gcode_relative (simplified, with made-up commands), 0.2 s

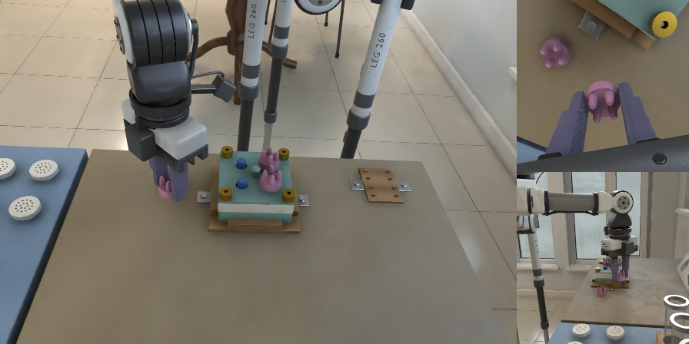R 727 -64 71, 1 1 -100, 41 91 1, 30. Base. Camera 1074 155 489, -70 -19 -69, -33 94 8

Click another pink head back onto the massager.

G91 G1 X-13.4 Y20.4 Z29.6 A0.0 B0.0 C0.0 S0.1
